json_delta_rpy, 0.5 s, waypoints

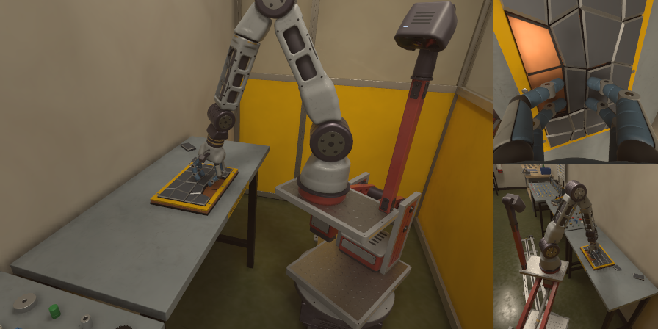R 546 -337 36, 12 -24 -96, 49 -83 27, 34, tips 18 -25 145, 18 25 146, -18 24 146, -18 -24 146. Base. Camera 1051 476 546, -59 -68 -43, -76 65 2

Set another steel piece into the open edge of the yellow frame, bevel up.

{"arm": {"position": {"x": -11.4, "y": -28.7, "z": 25.8}, "rotation": {"roll": 0.4, "pitch": 0.2, "yaw": 0.0}, "grip": 0.45, "thumb": {"thumb_x": 0.0, "thumb_y": -11.6, "thumb_z": 0.9}, "index": {"index_x": 0.0, "index_y": 11.1, "index_z": 0.5}, "middle": {"middle_x": 0.0, "middle_y": 12.7, "middle_z": 0.0}, "ring": {"ring_x": 0.0, "ring_y": -12.7, "ring_z": 0.0}}}
